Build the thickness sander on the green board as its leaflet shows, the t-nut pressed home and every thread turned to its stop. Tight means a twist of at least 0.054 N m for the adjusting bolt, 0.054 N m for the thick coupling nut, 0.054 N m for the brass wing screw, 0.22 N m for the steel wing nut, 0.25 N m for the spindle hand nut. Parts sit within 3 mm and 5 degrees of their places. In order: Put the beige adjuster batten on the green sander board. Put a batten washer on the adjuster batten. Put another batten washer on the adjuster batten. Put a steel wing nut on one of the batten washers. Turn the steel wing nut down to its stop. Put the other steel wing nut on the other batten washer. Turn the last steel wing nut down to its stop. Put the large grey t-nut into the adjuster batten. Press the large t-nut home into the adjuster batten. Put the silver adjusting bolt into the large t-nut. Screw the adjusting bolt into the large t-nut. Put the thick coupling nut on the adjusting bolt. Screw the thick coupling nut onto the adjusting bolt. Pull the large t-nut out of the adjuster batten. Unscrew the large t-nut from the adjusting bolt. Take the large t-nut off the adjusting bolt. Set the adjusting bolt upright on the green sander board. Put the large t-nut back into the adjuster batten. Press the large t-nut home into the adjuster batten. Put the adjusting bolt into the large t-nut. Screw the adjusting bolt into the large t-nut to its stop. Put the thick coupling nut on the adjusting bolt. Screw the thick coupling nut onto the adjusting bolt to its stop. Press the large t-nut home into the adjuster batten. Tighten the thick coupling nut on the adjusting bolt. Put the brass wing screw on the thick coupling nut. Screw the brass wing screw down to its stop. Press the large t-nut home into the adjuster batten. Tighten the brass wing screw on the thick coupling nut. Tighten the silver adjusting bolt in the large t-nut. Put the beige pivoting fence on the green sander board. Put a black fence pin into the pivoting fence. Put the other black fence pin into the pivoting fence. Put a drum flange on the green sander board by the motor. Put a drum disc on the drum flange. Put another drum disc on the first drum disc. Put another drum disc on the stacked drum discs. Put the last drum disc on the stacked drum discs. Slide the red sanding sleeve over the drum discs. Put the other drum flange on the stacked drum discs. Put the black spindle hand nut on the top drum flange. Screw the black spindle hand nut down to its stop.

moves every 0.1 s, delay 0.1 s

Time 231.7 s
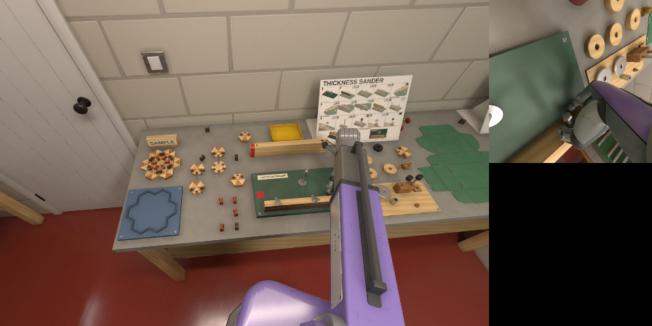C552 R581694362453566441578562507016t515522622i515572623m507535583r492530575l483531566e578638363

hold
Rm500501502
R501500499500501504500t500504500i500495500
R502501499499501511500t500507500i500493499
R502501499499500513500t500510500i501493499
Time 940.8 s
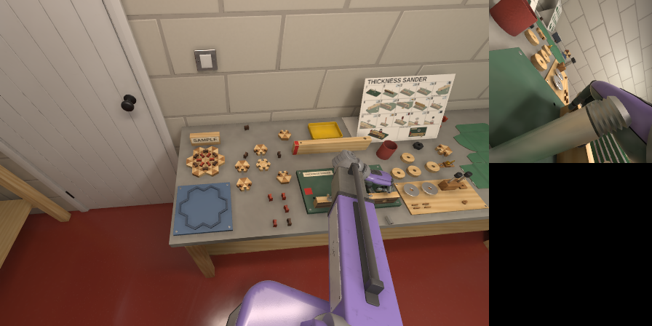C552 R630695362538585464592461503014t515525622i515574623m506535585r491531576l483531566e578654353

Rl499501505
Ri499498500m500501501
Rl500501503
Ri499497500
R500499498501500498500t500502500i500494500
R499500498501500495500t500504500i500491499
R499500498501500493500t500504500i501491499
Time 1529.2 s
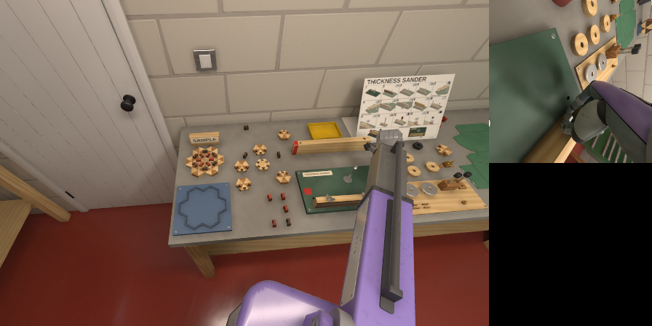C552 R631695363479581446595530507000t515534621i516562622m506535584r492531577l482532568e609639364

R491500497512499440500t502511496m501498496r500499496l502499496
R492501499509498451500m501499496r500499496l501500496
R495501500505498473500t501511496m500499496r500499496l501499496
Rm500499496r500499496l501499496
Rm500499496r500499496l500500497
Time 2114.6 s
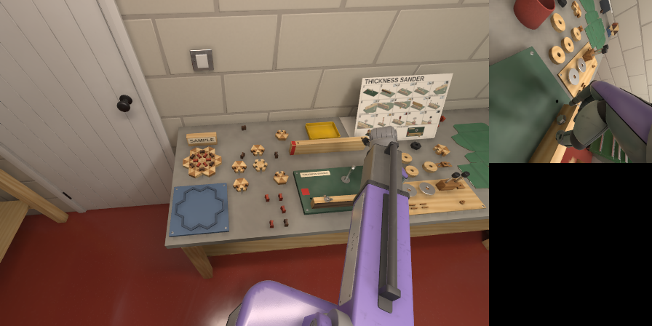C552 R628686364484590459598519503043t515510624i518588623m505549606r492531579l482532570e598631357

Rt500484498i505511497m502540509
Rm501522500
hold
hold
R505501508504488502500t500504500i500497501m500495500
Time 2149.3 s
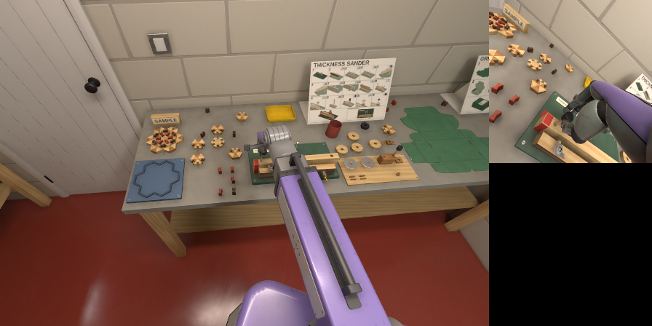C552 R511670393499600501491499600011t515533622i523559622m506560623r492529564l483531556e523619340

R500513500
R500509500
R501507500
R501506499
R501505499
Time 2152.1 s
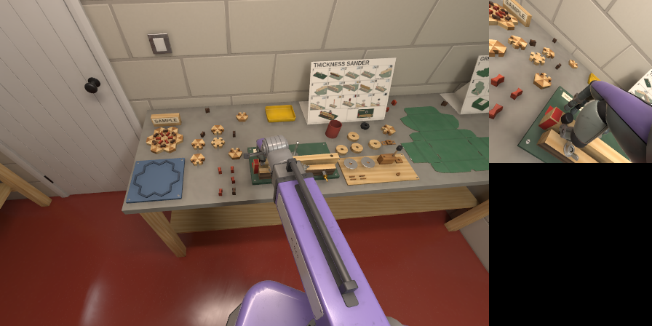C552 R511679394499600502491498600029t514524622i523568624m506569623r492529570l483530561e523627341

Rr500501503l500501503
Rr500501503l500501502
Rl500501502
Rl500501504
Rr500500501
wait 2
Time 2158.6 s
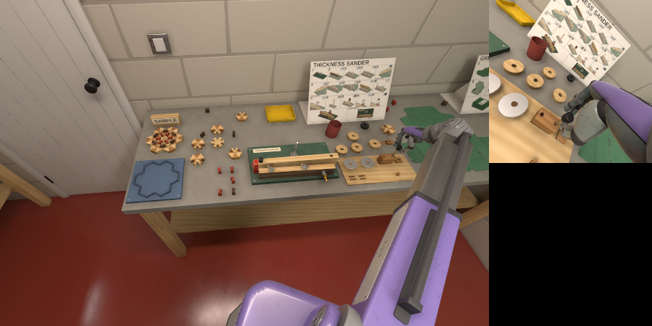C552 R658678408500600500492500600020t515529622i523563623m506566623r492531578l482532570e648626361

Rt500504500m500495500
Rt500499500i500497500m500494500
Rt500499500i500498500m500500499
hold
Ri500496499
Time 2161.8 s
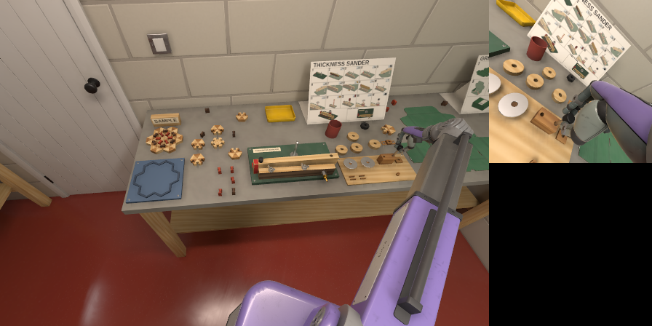C552 R658678408500600500492500600018t515529622i524558622m506566623r492528566l483531557e648626361

Rt500498500i499509500m500502500r500500506l500500506
Rt500501500m500499500r500501503l500501504
Rr500501503l500501502
Rr500501503l500501502
Rr500501503l500501502
Rr499502503l500501505
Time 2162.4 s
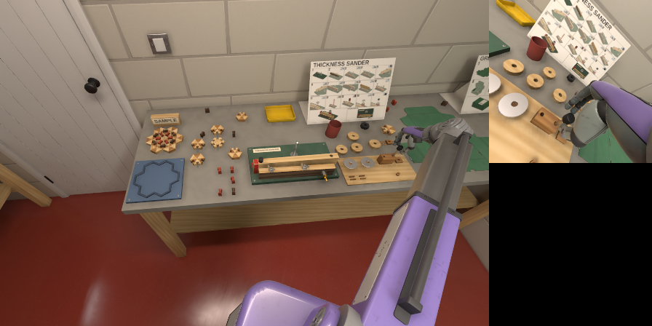C552 R658678408500600500492500600028t515526622i523569623m506569623r492530575l482531566e648627361

Rl500501505
hold
hold
R501499499501499500500
R503499499
hold
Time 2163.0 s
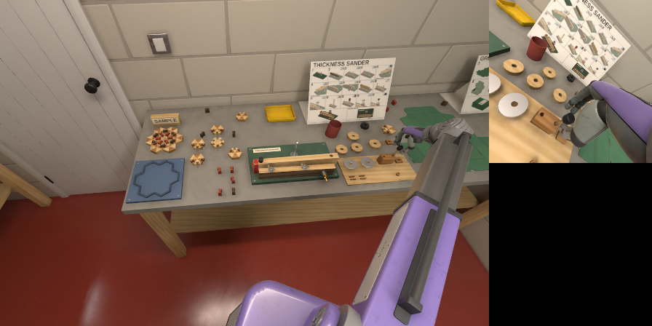C552 R658678408500600500492500600028t515526622i523569623m506569623r491532579l482532570e648627361

hold
hold
Rt500501500i500499500m500498500
Rt500504500i500495500m500494500
Rt500504500
Rt500504500i500495500m500494500
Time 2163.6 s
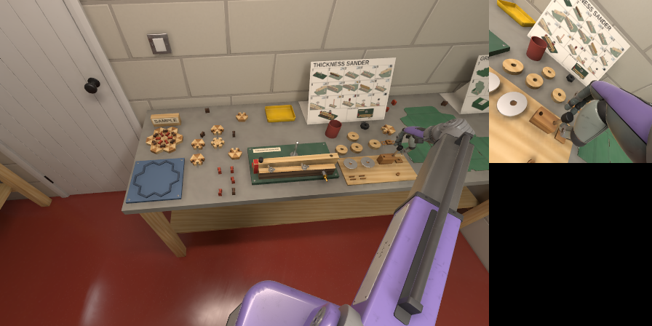C552 R659678408500600500491500600023t515528622i523567623m506566623r491532579l482532570e649627361

Rt500504500i500495499m500494499
Rt500504500i500495499m500494500
Rt500499500m500497500
Rm500500499
Rm500501499
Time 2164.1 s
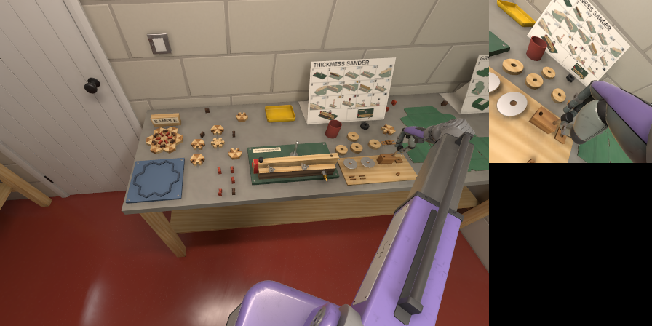C552 R659678408500600500491500600015t515530622i523560622m506560624r491532579l482532570e649627361

hold
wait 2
Rt500505499i500502501m500498500r500499499
Rt501512497i500499500m500495498r501499496l501499498
Rt502518494i499495499m500492497l501499496
Rt501514495r500499496l502499496
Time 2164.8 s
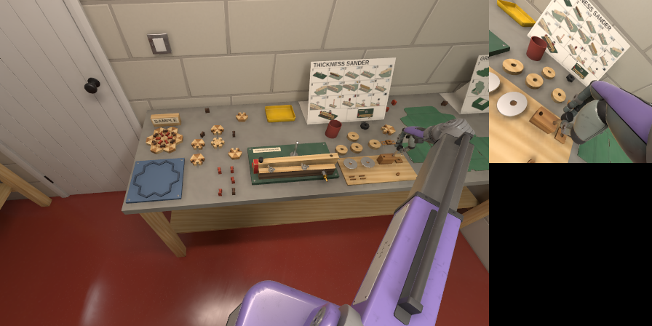C552 R659678408500600500491500600013t516533621i524561623m506561623r491531577l482532569e649627361

Rt500514495i499493498m499490496r500499496l502499496
Rt500511497i499495499m499491497r500499496l501500496
Rt500510497r500499496l501499496
Rm500492497r500499496l501499496
Rt500511496r500499496l501500496
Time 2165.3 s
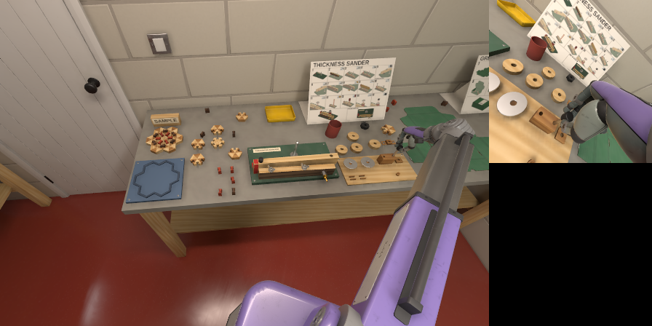C552 R659678408500600500491500600012t516533622i523560622m506560623r492530572l484530562e649627361

hold
R500497499r500499496
R500494499r500499496l500500499
R500489499
R499484499r500500496l500501499
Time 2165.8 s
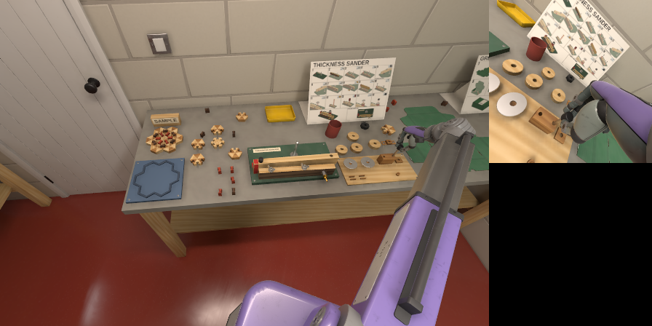C552 R659677408500600500491500600012t516533622i523560622m506560623r492528567l484530558e649626361

R499479499
R500476499
R500476499
R500476499
R492477498
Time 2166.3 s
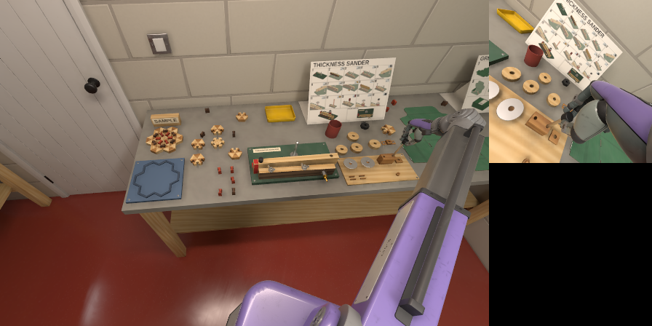C552 R659667408500600500491500600012t516533622i523560622m506560623r492528565l484531556e649618361

R478478496
R462479495
R451482493
R444486492t499513495m500491496r500501498
R442488492t499515495i499495499
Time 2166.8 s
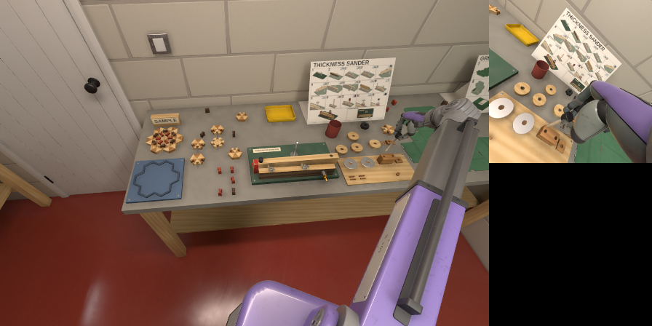C552 R643658406500600500491500600012t516533622i523560622m506560623r492528565l484531556e637609359

R441490492t500517493i499494498m500490495
R440490492t500517494
R441491492m499489495
R441491493t500516494
R441493493
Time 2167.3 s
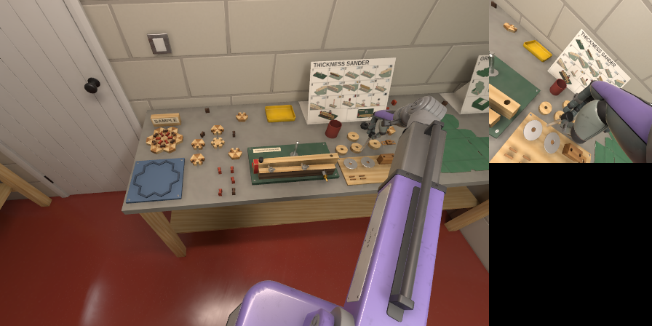C552 R614653402500600500492500600011t515533622i523560622m506560623r492529564l483531556e610605353

R441494492
R447499492
R456505494
R471507496
R486504498
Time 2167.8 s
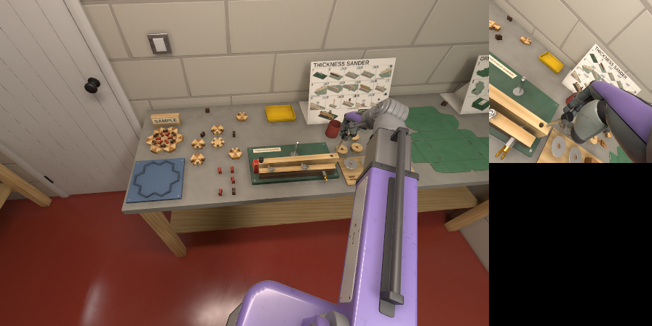C552 R588653400500600500492500600011t515533622i523560622m506560623r492529564l483531556e586605349

Rt500513495i499495499m500490496
Rt499511496i500497499m500492496
hold
Rm499491496
hold
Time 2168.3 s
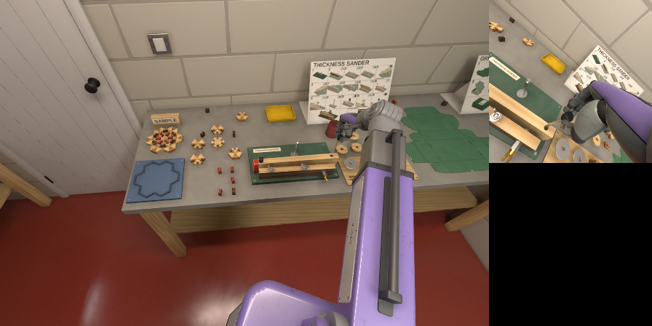C552 R586654400500600500491500600012t515533622i524560622m507560623r492529564l483531556e583606348

hold
hold
R501499498
R502500498t500512496i499496500
Rm500490496
Rt500513496i499495499
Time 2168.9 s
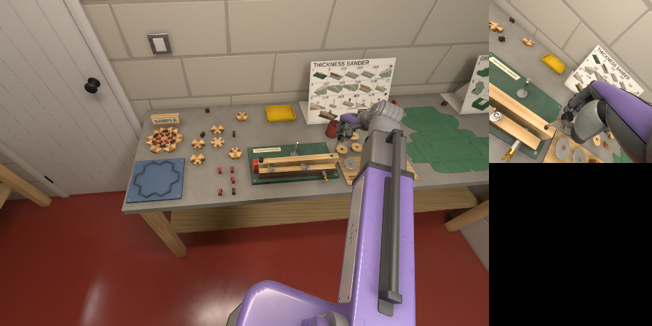C552 R586654399500600500491500600012t515533621i524560622m506560623r492529564l483531556e583606348

hold
Rt500514495
hold
R500501500500500499500t501514495
R499504501501500499500m499489495
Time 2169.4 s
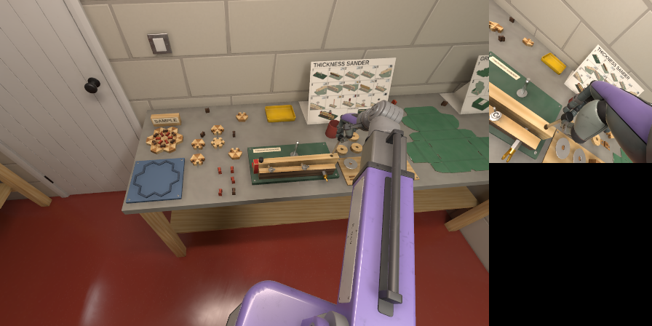C552 R586654399500600500491500600011t515533622i524560622m507560623r492529564l483531556e584606348

R499507502
R500508501
R500507499
R500506498
R501506499
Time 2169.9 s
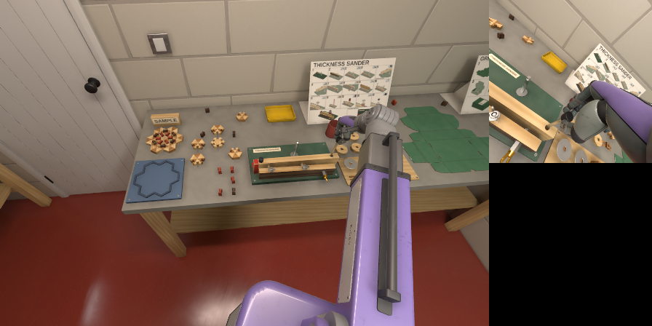C552 R586658400501600501491499600011t515533622i524560622m507560623r492529564l483531556e583609349

R501506499
R501504499
R500501499
hold
hold
R500506499
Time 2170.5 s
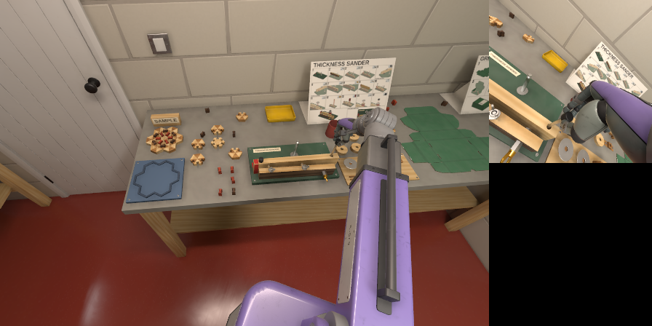C552 R586660400501600501491499600011t515533622i524560622m507560623r492529564l483531556e583611349

R501512499
R501518499
R501520499
R500520499
R500519498
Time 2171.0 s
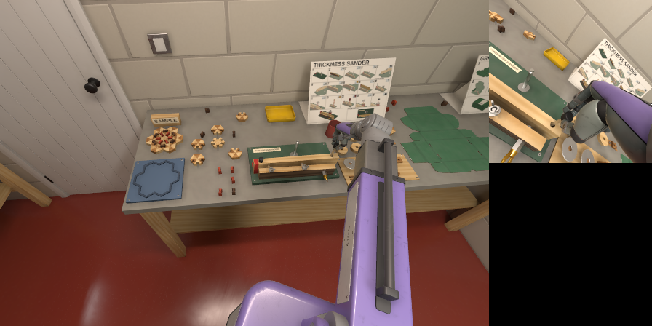C552 R586667400501600501491499600011t515533622i524560622m507560623r492529564l483531556e583617349

R500516498
R500513499
R500509499
R500506499
R500505499
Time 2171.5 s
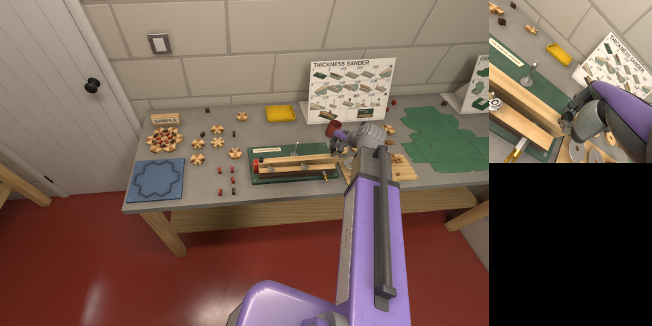C552 R586675400501600501491499600011t515533622i524560622m507560623r492529564l483531556e583624349

R501505499
R501503499
hold
hold
R500502499
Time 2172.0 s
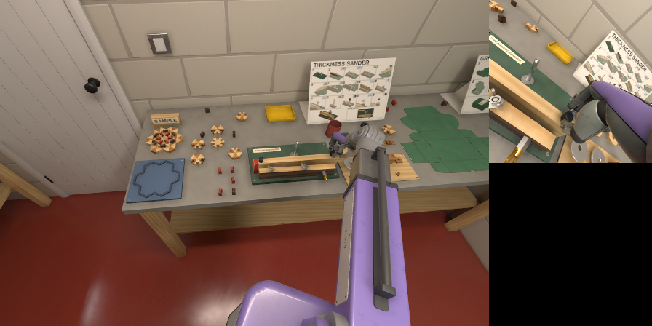C552 R586677400501600501491499600011t515533622i524560622m507560623r492529564l483531556e583626349

R500504499
R500505499
R501504499
hold
hold
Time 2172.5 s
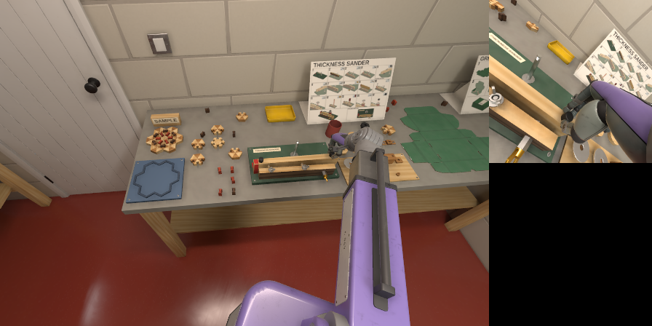C552 R586680400501600501491499600011t515533622i524560622m507560623r492529564l483531556e583627349

R500500499
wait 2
Rt501507498i500498500m499494498r500500499
Rt500499500i500501500m501500500r500500501l500500501
Rm500501500r499500500l500500499
Rr500500499l500500499
Rt500499500i500501500m500501500r500500499l501500500
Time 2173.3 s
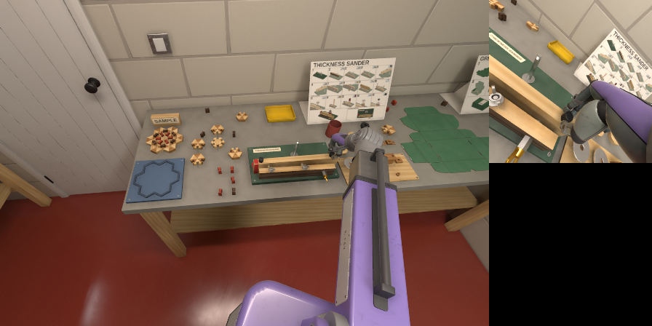C552 R586680400501600501491499600014t516531622i524561623m507561623r492529565l483531556e583627349

Ri500502500m500501500l500500501
Rt500495500i500506500m500506500r500500501
Rt500493499i500509500m500509499r500500505l500500506
Rt500495500i500506500m500507500r499501509l500500510
Ri500503500r499501508l499500510
Ri500501500r499501506l499501505
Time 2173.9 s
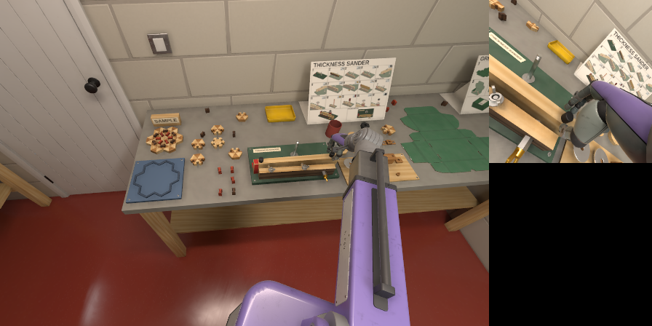C552 R586680400501600501491499600029t515525622i524569623m507570623r492529570l483531561e583628349

Rr500501503l499501504
Rr500501503
Rl500501504
hold
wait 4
R500490499
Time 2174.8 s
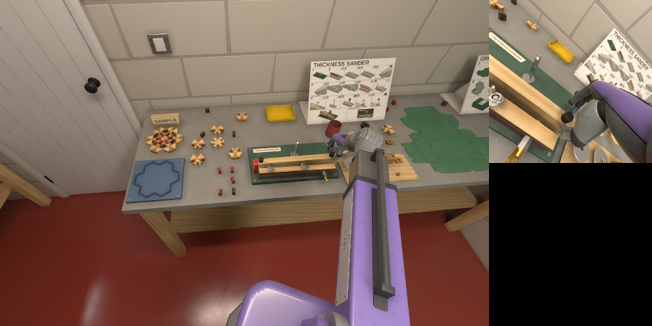C552 R586680400501600501491499600030t515525622i524570623m507570623r491531578l482533570e583628349

R500482499
R500484499
hold
hold
hold
Rt500499500i500502500m499499500
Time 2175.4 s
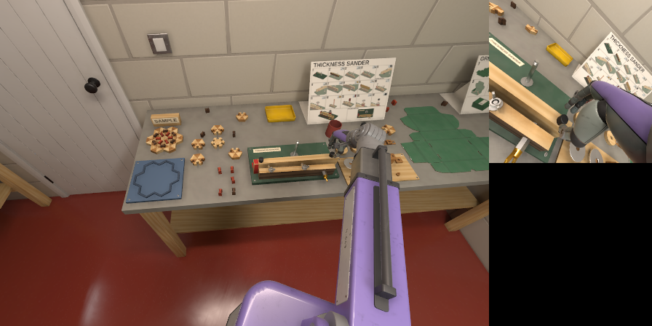C552 R586675400501600501491499600030t515525622i524570623m507570623r491531578l482533570e583624349

Rt499492502i498510501m499492496
Rt499480502i496522499m498481487
Rt500472500i493528496m499472475
Rt501474498i495523495m501476471
Ri496513496m501486478
Rm501494488
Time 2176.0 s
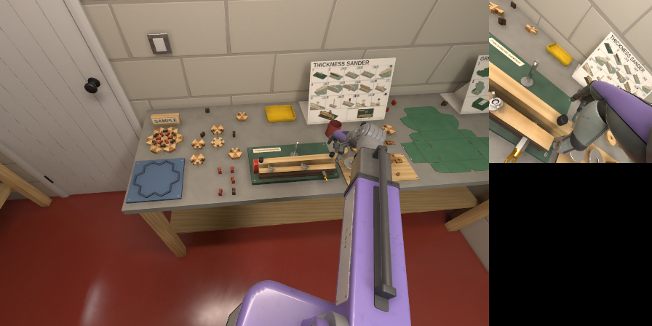C552 R586675400501600501491499600057t515498623i518599620m505542599r491531578l482533570e583624349

Rt500497500m500498495
hold
R507501500500500503500t499504500i499497501m500500499
R518506501499500509500t499508500i499494502
R533511503498500514500t500511500i500491503
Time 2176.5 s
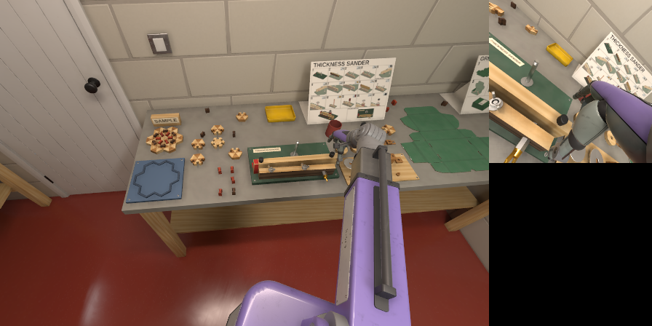C552 R586675400500600501491499600064t515491622i516603619m506536587r491531578l482533570e584624349

R544516504498500516500t500504500i500497501
R549519505499500516500t500506500i500494501m500499499r500500499l501500500
R550522504499500515500t500500499i500499500m501500500r500501500l500500501
R542524504499500512500t500503500i500497501m501500500
R530527502499500508500t500502500i500501500m500501500l500500501
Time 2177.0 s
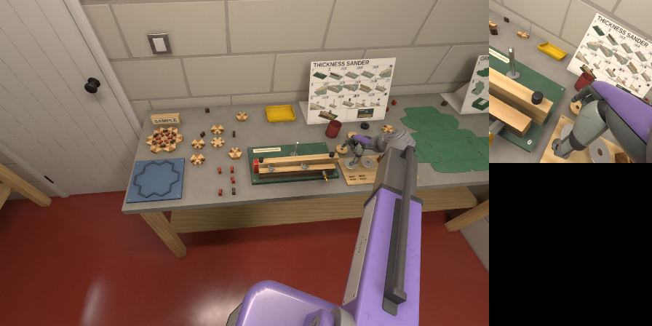C552 R606684402474597498491499600048t515501622i515594621m506536586r491531578l482533570e612633354

R517522501499500505500m499500500r500499500
R507511500t500501500i500499500
Rt500509500i500490502m500499498r500499497l501500499
Rt500500499i500499500m501500500r500500499l501500500
Rt500501500i500501500m500500501
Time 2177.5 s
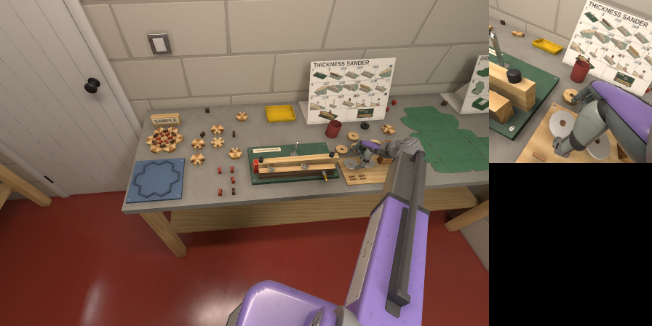C552 R614692403466594497491500600044t515505622i515591622m506536586r491531578l482532570e623642357

Rt500496500i500503499l500500501
R500499499
Rt500498500
hold
hold
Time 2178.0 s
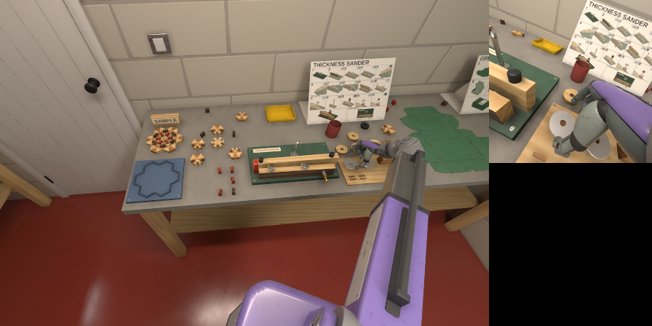C552 R614692403466594497491500600045t515503622i515592621m506536587r492531578l482532570e623642357

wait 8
R500504499
R499508499
R499512499
R499512498500501500500
R500511498
R500508499
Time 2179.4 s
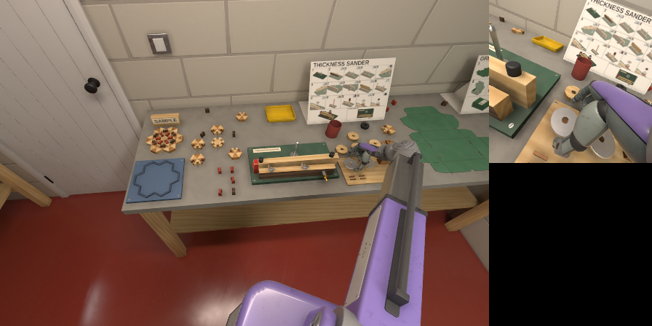C552 R614697403466594497492500600045t515503622i515592621m506536587r492531578l482532570e623646357

R500504500
hold
R500499499
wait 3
Rt500501500i500488502
Rt500505500i500484502
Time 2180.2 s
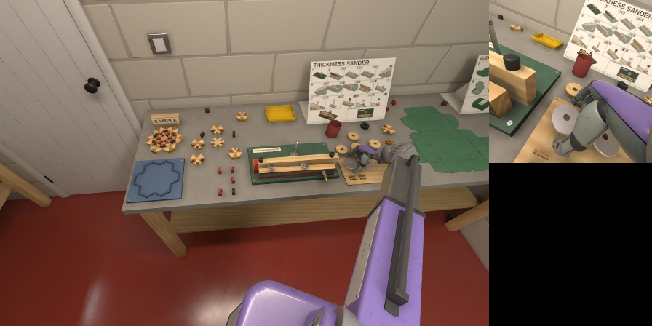C552 R614699403466594497492500600045t515503622i515591621m506536587r492531578l482532570e623648357

hold
Ri500496500
Rt500501500i500502500
Rt500510500i500493500m500499497r500499497l501500498
Rt501519499i501483499m500498496r500499496l501499496
Rt501521498i502479498m500498496r500499496l502499496
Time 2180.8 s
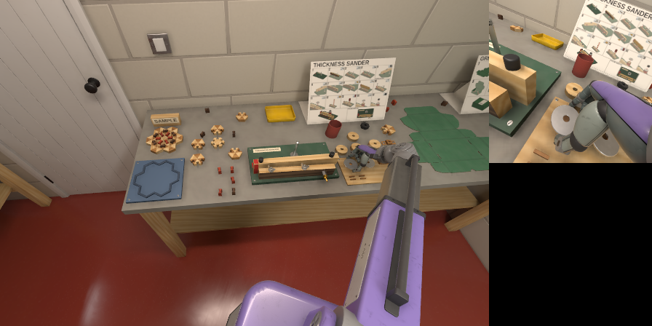C552 R614699403466594497492500600034t515508622i515579623m506535586r492531577l482532569e623648357

Rt501522497i502478497m501498496r500499496l502500496
Rt502523496i502478497m501498496r500499496l502500496
Rm500499496r500499496l501499496
Rm500499496r500499496l500499496
Rt501521496i503477496m500499496r500499496l500499496
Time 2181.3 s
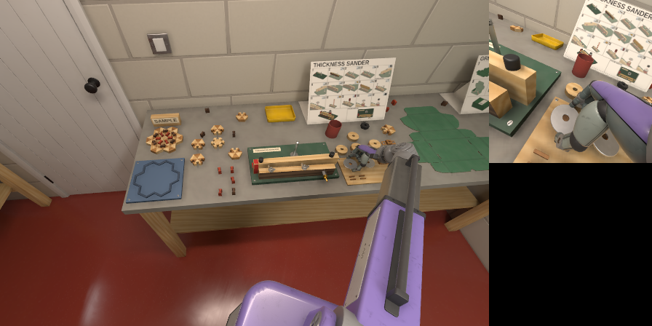C552 R614699403466594497492500600030t516510623i515578623m507533579r492529571l484531562e623648357

Rm500499496r500499496
R500498499m500499496r500499496l501500498
R500495499
R500489499m500500497r500500497l500501499
R500483499
